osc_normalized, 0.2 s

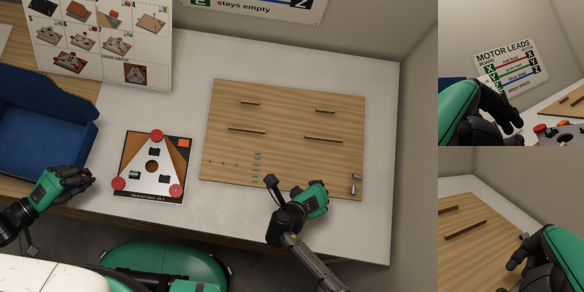R 376 -430 89, 42 5 -91, 42 -90 14, 13, tips 15 27 124, 15 66 125, 7 44 74, -10 41 66, -22 39 59. L 316 120 134, 47 -61 -64, -62 29 -73, 6, tips 15 -36 124, 24 -57 126, 6 -57 125, -10 -40 66, -21 -39 60. Base. Camera 124 -239 1146, 30 4 -95, 12 -99 0

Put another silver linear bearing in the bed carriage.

[0.005, -0.268, -0.001, 0.067, -0.032, -0.225, 0.73, 0.000, 0.000, 0.000, 0.000, 0.000, 0.000, 0.000, 0.000, 0.000, 0.000, 0.000, 0.000, 0.000, 0.000, 0.000, 0.000, 0.000, 0.000, 0.000, 0.000, 0.000, 0.88, 0.000, 0.000, 0.000, 0.000, 0.000, 0.000, 0.000, 0.000, 0.000, 0.000, 0.000, 0.000, 0.000, 0.000, 0.000, 0.000, 0.000, 0.000]
